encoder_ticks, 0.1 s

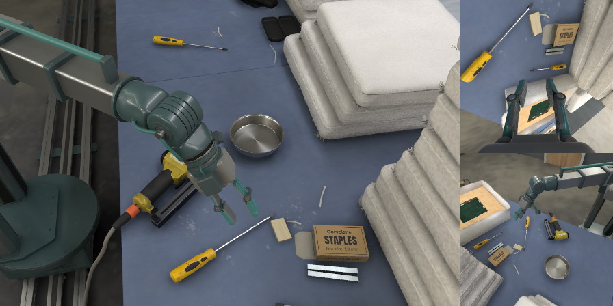R joints 44 93 125 125 3 -60 58, 655 -572 185, 42 -35 -84, 87 -12 48, 36. Torso joints 599. Camera 548 -975 834, 14 64 -75, 98 -21 0
2549,3106,125,125,2078,1366,2702,36,599

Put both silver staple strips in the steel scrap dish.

2555,3087,142,142,2147,1389,3063,36,599
